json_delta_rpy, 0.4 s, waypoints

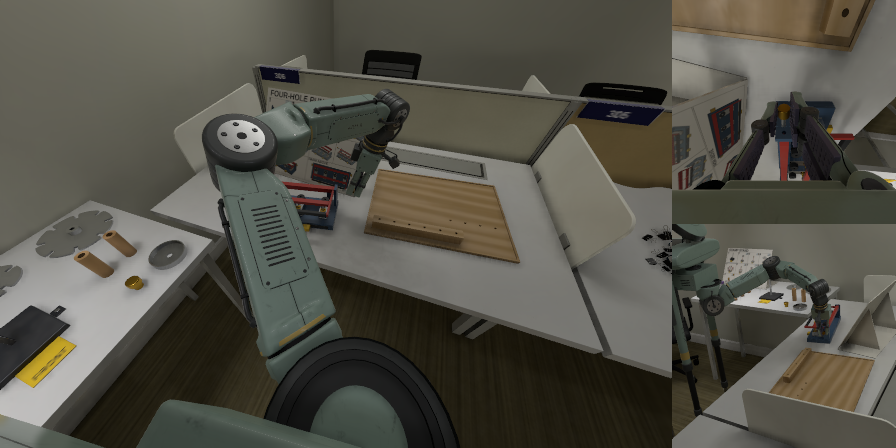R 786 73 97, -1 27 -96, -100 -5 0, 15. Base. Head 12 48. Camera 233 16 543, 65 14 -74, 21 -98 0

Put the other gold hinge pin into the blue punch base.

{"arm": {"position": {"x": 0.0, "y": 4.5, "z": -3.3}, "rotation": {"roll": 0.4, "pitch": 0.1, "yaw": -0.1}, "grip": 0.10}, "base": {"forward": 0.0, "left": -0.1, "turn_left": 0.0}}
